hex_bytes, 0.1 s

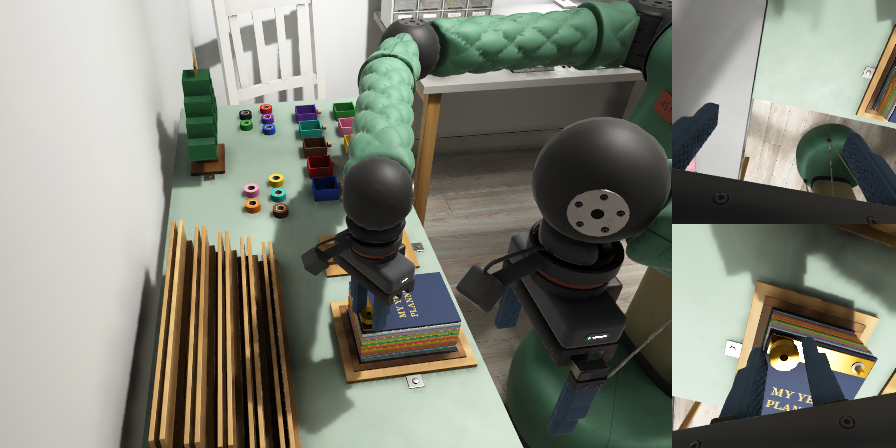R 53 592 543, 0 100 0, -63 0 77, 31. L 188 428 328, 1 100 0, -16 0 99, 110. Camera 684, 1 62 78, 100 -1 0

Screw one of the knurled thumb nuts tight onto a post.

8037FD80B8017FE655DC0800800800800800800000
